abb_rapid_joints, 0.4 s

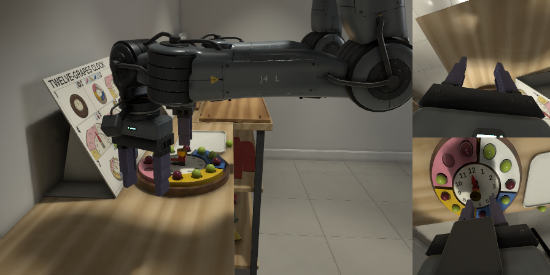R joints -4 3 -32 100 1 -94 16, 349 -53 100, 0 0 -100, 26 -97 0, 35. L joints -20 -10 15 117 -39 -97 -78, 300 250 122, 0 0 -100, 99 -16 0, 59. Torso joints 669. Base. Camera 14 746 403, 31 -89 -33, -94 -33 0
T_ROB_R: MoveAbsJ [-4.3,2.6,-31.8,99.5,0.7,-94.3,16.2], vmax, fine, tool0;
T_ROB_R: g_MoveTo 35.4;
T_ROB_L: MoveAbsJ [-19.7,-10.2,14.8,117.0,-38.9,-96.9,-77.9], vmax, fine, tool0;
T_ROB_L: g_MoveTo 59.3;
Set_torso [669.4];
Set_base [0.0,0.0,0.0];

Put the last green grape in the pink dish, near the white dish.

T_ROB_R: MoveAbsJ [-16.4,4.6,-15.5,110.3,-2.6,-93.3,3.7], vmax, fine, tool0;
T_ROB_L: MoveAbsJ [-19.7,-10.1,14.7,117.0,-38.9,-96.9,-77.7], vmax, fine, tool0;
